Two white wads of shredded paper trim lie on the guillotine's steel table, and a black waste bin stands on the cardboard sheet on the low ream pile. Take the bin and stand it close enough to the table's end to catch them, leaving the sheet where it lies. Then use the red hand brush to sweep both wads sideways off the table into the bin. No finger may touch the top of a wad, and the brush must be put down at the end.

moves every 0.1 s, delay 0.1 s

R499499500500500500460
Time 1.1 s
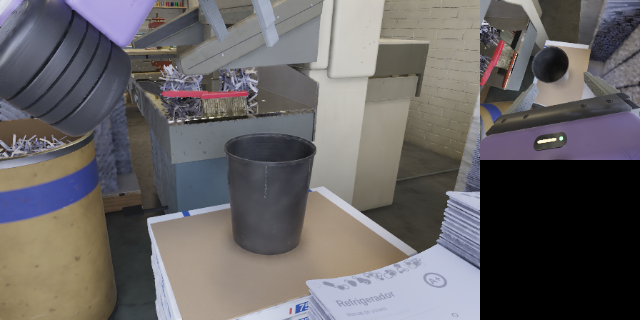C520 R504503421534583543573505432110e458506335

R502504502500501500460e497500498
R506512504501503500460e491499495
R510523507501506500460e491508496
R515534509502509501465
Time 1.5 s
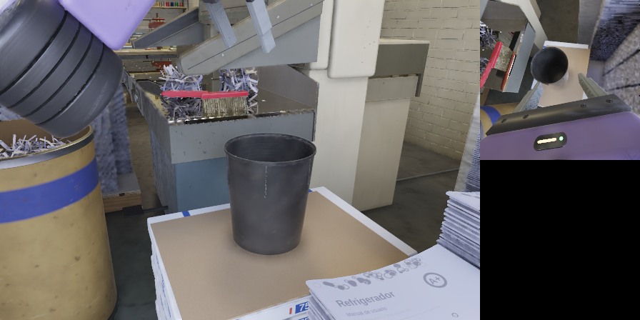C520 R506507422536583543571506430074e456506334

R517541512502511501500
R517545513502512500500
R516546513503512500500
R515547513503513501500
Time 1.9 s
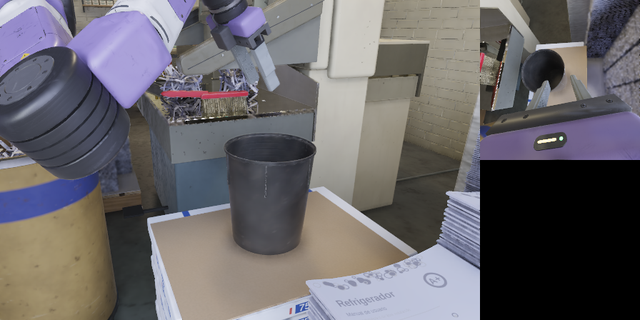C520 R513527427541582539558509419050e456518337

R514548514502513501500
R512548515502513500500
R509546514503512500500
R507542513503511501500
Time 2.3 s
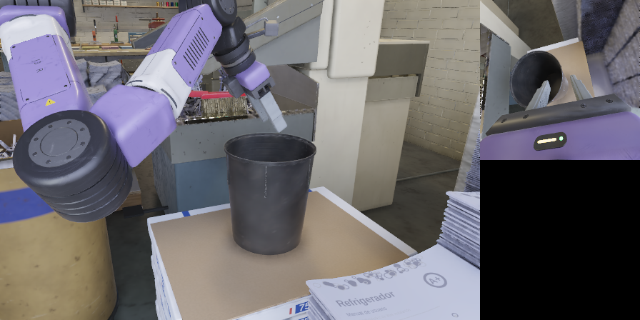C520 R519548433547581534542514410050e454535345

R505534510502509501500
R503523508501507500500
R501512504
R500504502
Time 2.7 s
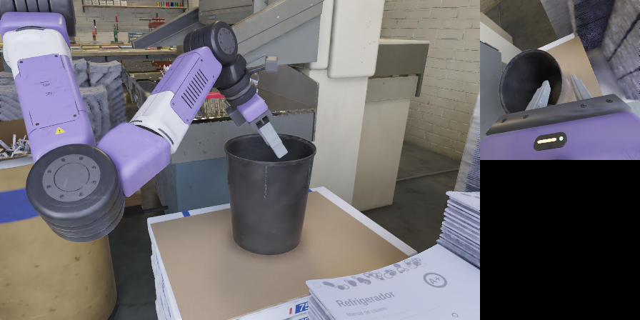C520 R522562437550581531531517406050e449548352

hold
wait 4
R499498500
hold
hold
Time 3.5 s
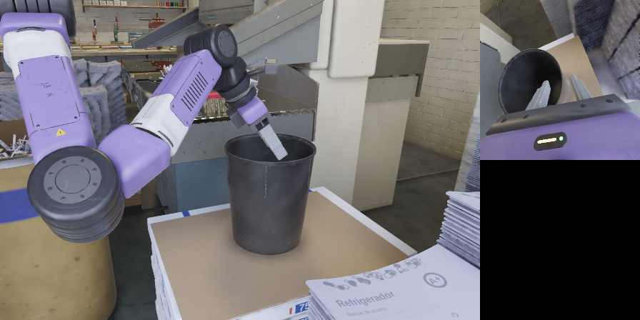C520 R522562437550581531530517406050e449548353

R500500500
R503504502
R507511505500501500500
R512518508
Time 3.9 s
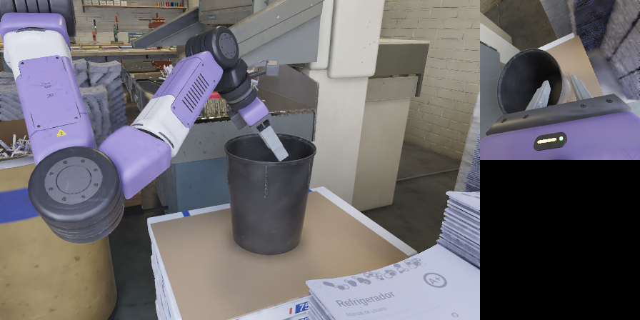C520 R523564438550581531530517406050e449549353

R515522510
R516524510
R515523509
R511518507
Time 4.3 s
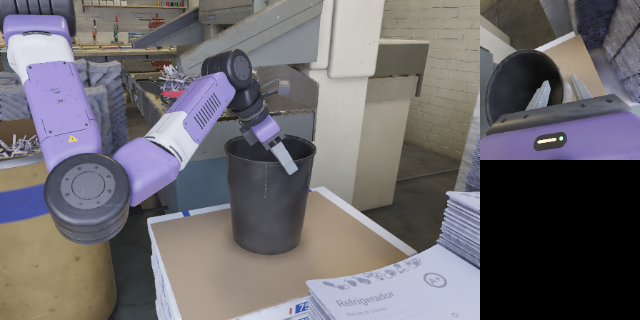C520 R529574442550581530530517406050e450552357

R507511505
R503504503
hold
hold
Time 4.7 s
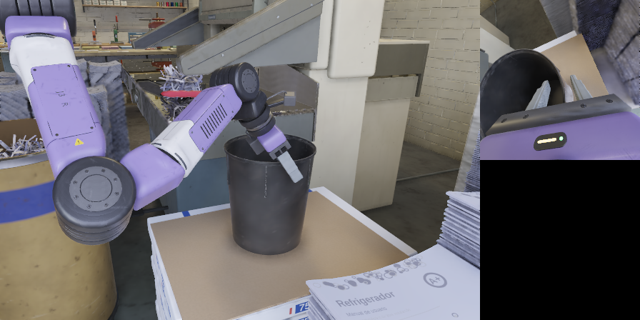C520 R532579444551581530530517406050e450554360

R499499499500500500460
R499499499500500500460
R500499500500500500460
R500499500500500500480
hold
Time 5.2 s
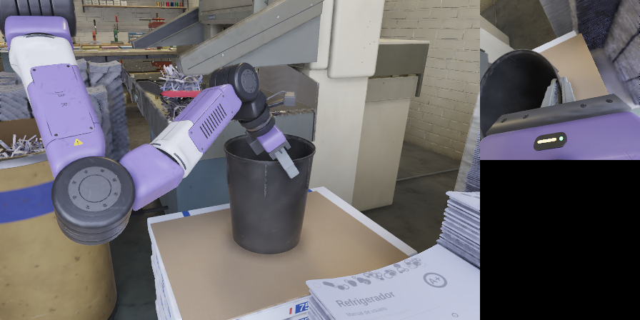C520 R532579444550581530530517406009e450554360

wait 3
R499496500
R499490500e500491500
R500483501e500484500
R500482501e498484500
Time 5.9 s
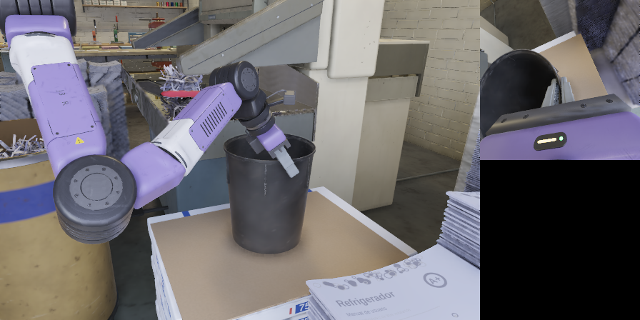C520 R532577444551581529530515406009e451553360

R499487500e498490500
hold
hold
R499498501502500500500
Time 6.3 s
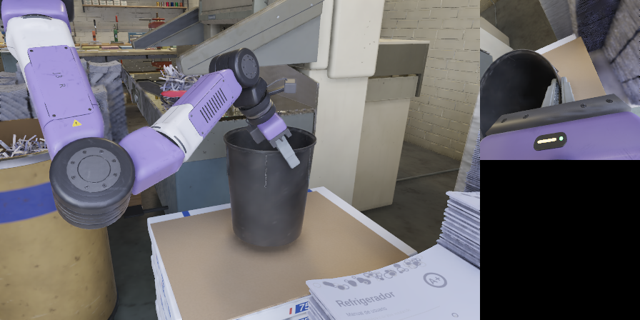C520 R532573444551581529530516406009e450548360

hold
hold
R501497509
R502497519
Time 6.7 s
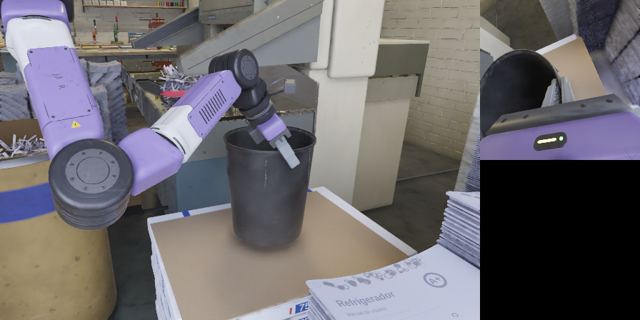C520 R532573444551581530530516406009e450548360

R503497529
R505497535
R505498537
R505500536502499501500
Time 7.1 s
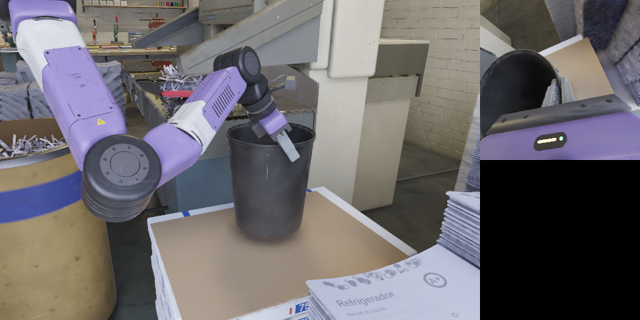C520 R534572455551581529530516406009e459548367

R504505529
R502510521
R501511513
R500510507
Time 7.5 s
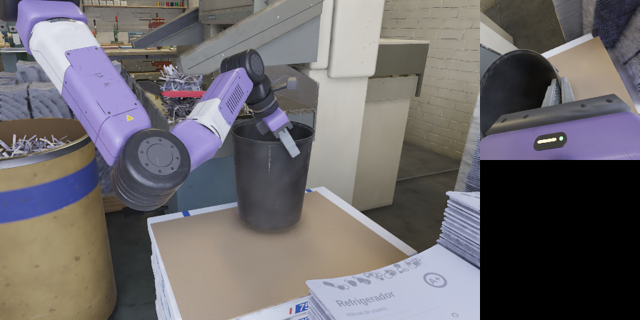C520 R536575468551581530530516406009e466549376

R499505503
hold
R499498500
hold
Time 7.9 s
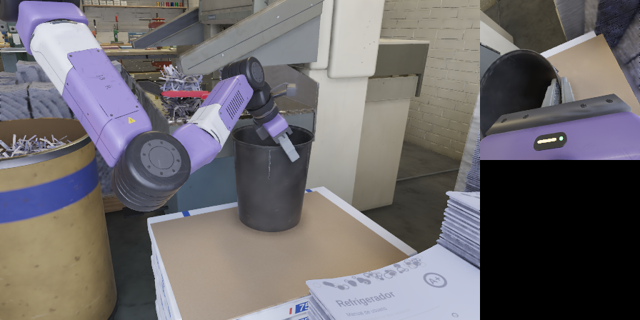C520 R537579470550581530530516406009e465551378

R499499500500500500533
hold
hold
hold
hold
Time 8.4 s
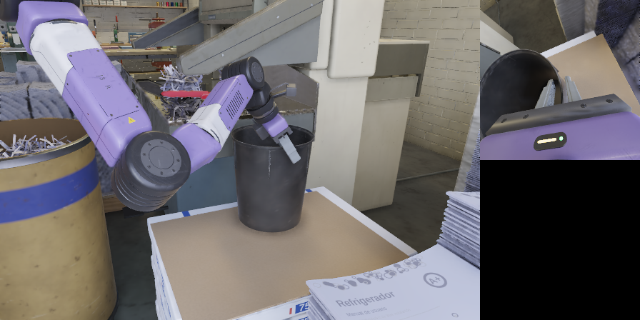C520 R537579470550581530530516406036e465551378

hold
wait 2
R500497500
R500493500e500494500
R500487500e499487500
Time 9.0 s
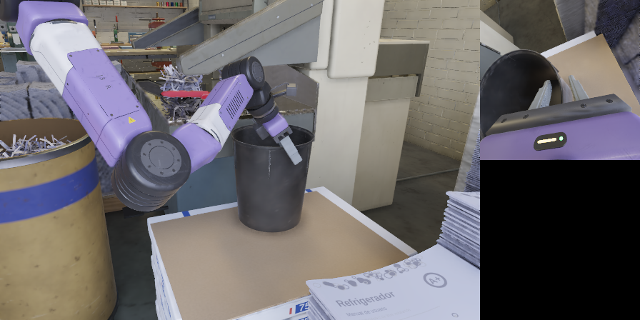C520 R537578470550581530530517406042e465550378

R499482500e499482500
R499477500e501479500
R499472500e503477500
R500475500e502478500
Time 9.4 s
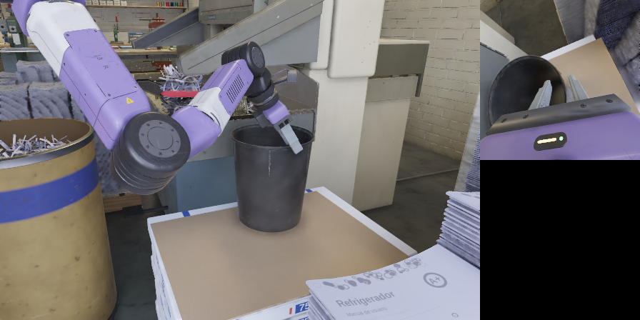C520 R537569470550581530530517406042e466543378

R500479500e500480500
R499479500e500480500
R499478500e500480500
R500479500e500480500
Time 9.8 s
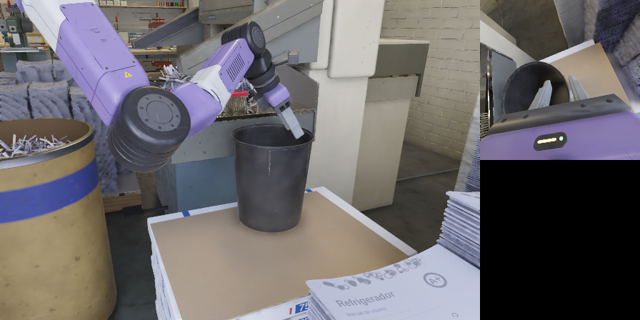C520 R537560470550581530530517406042e466534378

R500479500e500480500
R499479500e500480500
R499479500e500480500
R500479500e500480500
